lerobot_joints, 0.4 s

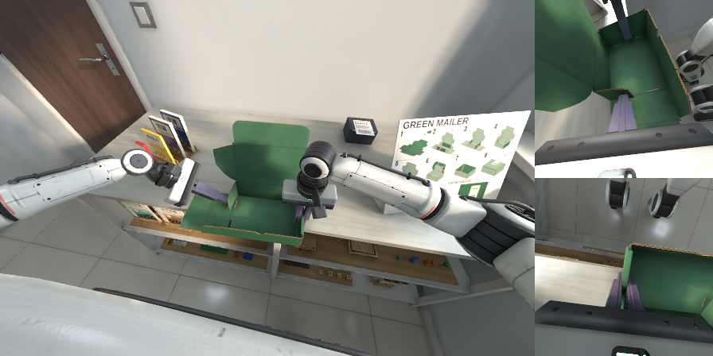R joints 65 18 -79 95 67 -95 71, 425 -35 806, 0 0 -100, -4 100 0, 8. L joints 37 69 -55 104 107 -49 102, 446 217 823, 20 -66 -72, -97 -5 -23, 0. Torso joints 348. Base. Head 11 49. Camera 146 15 1314, 64 13 -75, 19 -98 0
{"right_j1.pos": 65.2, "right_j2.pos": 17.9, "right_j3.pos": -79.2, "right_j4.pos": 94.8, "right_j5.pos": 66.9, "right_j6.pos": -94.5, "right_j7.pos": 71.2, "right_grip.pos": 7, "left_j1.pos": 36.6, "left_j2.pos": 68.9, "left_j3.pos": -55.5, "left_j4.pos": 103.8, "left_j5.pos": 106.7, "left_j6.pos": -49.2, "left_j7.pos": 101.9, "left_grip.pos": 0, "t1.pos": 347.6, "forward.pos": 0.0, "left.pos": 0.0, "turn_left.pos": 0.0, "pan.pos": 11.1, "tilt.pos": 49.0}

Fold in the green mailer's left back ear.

{"right_j1.pos": 65.0, "right_j2.pos": 17.8, "right_j3.pos": -79.4, "right_j4.pos": 94.5, "right_j5.pos": 66.5, "right_j6.pos": -94.3, "right_j7.pos": 71.8, "right_grip.pos": 0, "left_j1.pos": 34.0, "left_j2.pos": 69.7, "left_j3.pos": -59.4, "left_j4.pos": 118.0, "left_j5.pos": 75.7, "left_j6.pos": -33.8, "left_j7.pos": 121.9, "left_grip.pos": 0, "t1.pos": 347.4, "forward.pos": 0.1, "left.pos": 0.0, "turn_left.pos": 0.0, "pan.pos": 11.1, "tilt.pos": 49.0}
